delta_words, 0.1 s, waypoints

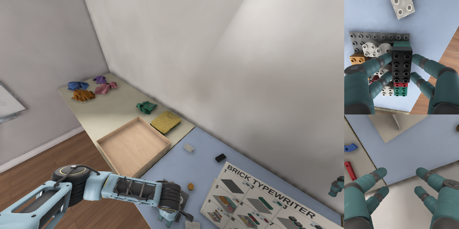R 596 490 106, 0 100 0, -41 0 91, 46, tips 19 -31 131, 19 31 131, -19 31 131, -19 -31 131. L -9 672 111, -1 100 2, -49 1 -87, 29, tips 18 23 129, 19 -23 130, -19 -23 130, -19 22 130. Base. Camera 738, 0 67 74, 100 0 0

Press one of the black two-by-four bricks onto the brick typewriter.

R left 57 down 35 away 56 tipaway 0 close 1t500500500i500500500m500500500r500500500 L left 5 up 22 away 2 tipright 1 open 2t500503500i500498500m500498500r500503500 B500500500
